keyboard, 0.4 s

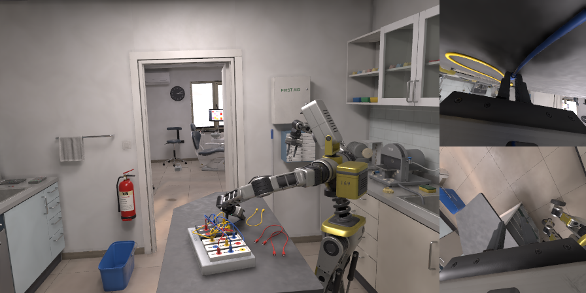R 469 390 2092, -18 97 16, 93 22 -28, 32. L 101 663 1682, 51 64 57, -75 0 67, 11. Base. Camera 679, -1 15 99, 100 4 0

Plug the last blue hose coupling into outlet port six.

L> a3 r45 s8 i1 j2 x11
